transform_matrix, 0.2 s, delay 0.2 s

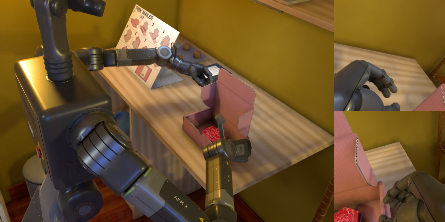R 523 -105 987, 32 70 -64, 91 -41 0, 19, tips 15 30 124, 21 64 126, 3 64 126, -13 65 121, -28 67 110. L 626 199 1042, 3 -88 -46, -100 -2 -1, 15, tips 15 -32 124, 24 -62 125, 6 -62 125, -10 -40 66, -22 -39 60. Base. Camera -185 -773 1797, 44 69 -58, 86 -51 4
right matrix: 0.267 0.910 0.317 0.523 0.585 -0.415 0.697 -0.105 0.766 -0.001 -0.643 0.987; gripper: 0.019; thumb: 0.015 0.030 0.124; index: 0.021 0.064 0.126; middle: 0.003 0.064 0.126; ring: -0.013 0.065 0.121; little: -0.028 0.067 0.110
left matrix: 0.000 -1.000 0.027 0.626 -0.465 -0.024 -0.885 0.199 0.885 -0.012 -0.465 1.042; gripper: 0.015; thumb: 0.015 -0.032 0.124; index: 0.024 -0.062 0.125; middle: 0.006 -0.062 0.125; ring: -0.010 -0.040 0.066; little: -0.022 -0.039 0.060
base: 0.000 0.000 0.000

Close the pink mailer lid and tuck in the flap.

right matrix: 0.267 0.910 0.317 0.522 0.585 -0.415 0.697 -0.106 0.766 0.000 -0.643 0.987; little: -0.027 0.066 0.110
left matrix: 0.012 -1.000 0.017 0.618 -0.439 -0.021 -0.898 0.188 0.898 0.003 -0.440 1.037; gripper: 0.016; thumb: 0.015 -0.031 0.124; ring: -0.010 -0.040 0.065
